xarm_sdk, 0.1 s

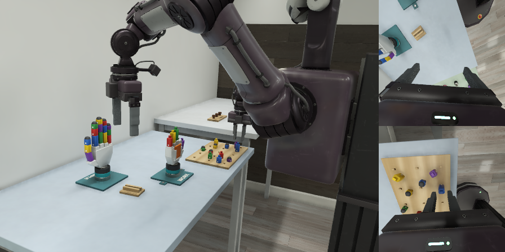R 429 -426 80, 0 0 -100, -99 -17 0, 27. L 444 309 270, 0 0 -100, -91 41 0, 110. Base. Camera -105 860 466, 52 -82 -24, -84 -54 5
right.set_servo_cartesian([428.8, -426.1, 80.0, -179.9, -0.1, -80.3])
right.set_gripper_position(210)
left.set_servo_cartesian([443.5, 309.2, 270.4, -179.9, -0.2, -114.2])
left.set_gripper_position(850)
base.move(0.0, 0.0, 0.0)

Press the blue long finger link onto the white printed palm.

right.set_servo_cartesian([429.4, -425.4, 81.0, -179.9, -0.1, -80.3])
